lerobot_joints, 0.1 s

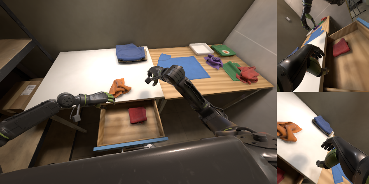R joints 29 32 -29 127 21 -88 34, 477 -150 936, 20 4 -98, 96 17 20, 53, tips 15 13 125, 21 81 125, 4 81 125, -12 81 122, -27 84 110. L joints 41 64 -65 116 95 -35 -42, 381 138 846, 8 -26 -96, -29 92 -27, 46, tips 15 -16 124, 21 -78 125, 4 -78 125, -13 -78 122, -28 -80 109. Torso joints 416. Base. Head -8 55. Camera 93 -9 1374, 57 -8 -82, -14 -99 0
{"right_j1.pos": 28.6, "right_j2.pos": 31.8, "right_j3.pos": -29.5, "right_j4.pos": 127.1, "right_j5.pos": 21.4, "right_j6.pos": -88.2, "right_j7.pos": 34.1, "right_grip.pos": 55, "right_thumb_x.pos": 14.7, "right_thumb_y.pos": 12.7, "right_thumb_z.pos": 124.6, "right_index_x.pos": 21.4, "right_index_y.pos": 80.9, "right_index_z.pos": 125.4, "right_middle_x.pos": 3.9, "right_middle_y.pos": 80.7, "right_middle_z.pos": 125.3, "right_ring_x.pos": -12.4, "right_ring_y.pos": 81.3, "right_ring_z.pos": 121.6, "right_little_x.pos": -27.2, "right_little_y.pos": 83.7, "right_little_z.pos": 109.7, "left_j1.pos": 40.7, "left_j2.pos": 63.7, "left_j3.pos": -64.8, "left_j4.pos": 116.1, "left_j5.pos": 95.3, "left_j6.pos": -35.1, "left_j7.pos": -41.8, "left_grip.pos": 48, "left_thumb_x.pos": 15.0, "left_thumb_y.pos": -16.4, "left_thumb_z.pos": 124.2, "left_index_x.pos": 21.2, "left_index_y.pos": -77.6, "left_index_z.pos": 125.2, "left_middle_x.pos": 3.7, "left_middle_y.pos": -77.8, "left_middle_z.pos": 125.3, "left_ring_x.pos": -12.6, "left_ring_y.pos": -78.4, "left_ring_z.pos": 121.8, "left_little_x.pos": -27.9, "left_little_y.pos": -80.1, "left_little_z.pos": 109.5, "t1.pos": 415.7, "forward.pos": 0.0, "left.pos": 0.0, "turn_left.pos": 0.0, "pan.pos": -8.0, "tilt.pos": 55.0}

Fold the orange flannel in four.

{"right_j1.pos": 30.0, "right_j2.pos": 30.0, "right_j3.pos": -30.9, "right_j4.pos": 125.5, "right_j5.pos": 20.2, "right_j6.pos": -88.5, "right_j7.pos": 34.2, "right_grip.pos": 54, "right_thumb_x.pos": 14.7, "right_thumb_y.pos": 13.8, "right_thumb_z.pos": 124.6, "right_index_x.pos": 21.4, "right_index_y.pos": 79.9, "right_index_z.pos": 125.4, "right_middle_x.pos": 3.9, "right_middle_y.pos": 80.3, "right_middle_z.pos": 125.3, "right_ring_x.pos": -12.5, "right_ring_y.pos": 80.9, "right_ring_z.pos": 121.6, "right_little_x.pos": -27.2, "right_little_y.pos": 82.8, "right_little_z.pos": 109.7, "left_j1.pos": 41.2, "left_j2.pos": 64.7, "left_j3.pos": -65.0, "left_j4.pos": 118.7, "left_j5.pos": 87.9, "left_j6.pos": -31.9, "left_j7.pos": -31.3, "left_grip.pos": 47, "left_thumb_x.pos": 14.9, "left_thumb_y.pos": -16.4, "left_thumb_z.pos": 124.2, "left_index_x.pos": 21.2, "left_index_y.pos": -77.4, "left_index_z.pos": 125.2, "left_middle_x.pos": 3.7, "left_middle_y.pos": -77.6, "left_middle_z.pos": 125.3, "left_ring_x.pos": -12.6, "left_ring_y.pos": -78.2, "left_ring_z.pos": 121.8, "left_little_x.pos": -27.9, "left_little_y.pos": -79.9, "left_little_z.pos": 109.5, "t1.pos": 415.7, "forward.pos": 0.1, "left.pos": 0.0, "turn_left.pos": 0.0, "pan.pos": -8.0, "tilt.pos": 55.0}
